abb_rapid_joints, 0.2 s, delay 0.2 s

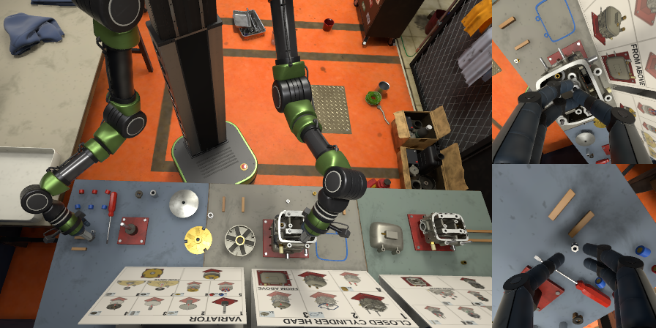R joints 67 11 82 40 -90 95, 324 -618 50, 0 0 -100, -94 -33 0, 25, tips 0 -22 145, 12 20 147, -12 20 147. L joints -14 40 72 29 -82 136, 702 14 255, 1 0 -100, 48 -88 1, 0, tips 0 7 142, 12 -9 148, -12 1 143. Torso joints 712. Base. Camera 740 -253 1080, -34 23 -91, 48 88 4
T_ROB_R: MoveAbsJ [67.4,11.3,81.9,40.1,-90.2,94.6], vmax, fine, tool0;
T_ROB_R: g_MoveTo 25.2;
T_ROB_R: Set_thumb [0.0,-21.8,145.5];
T_ROB_R: Set_index [11.5,20.5,146.6];
T_ROB_R: Set_middle [-11.5,20.4,146.7];
T_ROB_L: MoveAbsJ [-13.7,39.6,71.7,28.8,-82.3,135.7], vmax, fine, tool0;
T_ROB_L: g_MoveTo 0.0;
T_ROB_L: Set_thumb [0.0,7.3,142.1];
T_ROB_L: Set_index [11.5,-9.2,147.7];
T_ROB_L: Set_middle [-11.5,1.4,142.7];
Set_torso [711.7];
Set_base [0.0,0.0,0.0];

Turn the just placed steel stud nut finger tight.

T_ROB_R: g_MoveTo 26.2;
T_ROB_R: Set_thumb [0.0,-22.0,146.1];
T_ROB_R: Set_index [11.5,20.8,146.7];
T_ROB_R: Set_middle [-11.5,20.8,146.8];
T_ROB_L: MoveAbsJ [-13.7,39.6,71.4,28.7,-82.1,135.6], vmax, fine, tool0;
T_ROB_L: g_MoveTo 1.6;
T_ROB_L: Set_thumb [0.0,11.7,141.8];
T_ROB_L: Set_index [11.5,-13.6,147.1];
T_ROB_L: Set_middle [-11.5,-2.7,142.9];
